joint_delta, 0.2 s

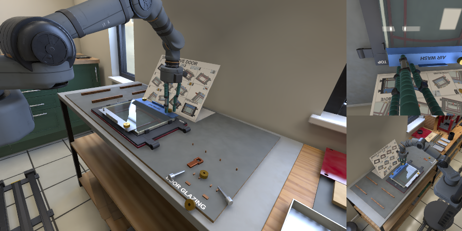R joints 26 -34 58 68 -17 63 130, 667 -2 66, 0 0 -100, -66 75 0, 32. Torso joints 788. Base. Camera 123 -526 385, 67 61 -43, 69 -72 7

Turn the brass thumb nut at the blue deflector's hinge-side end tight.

R517479506486498510220500 B500500500
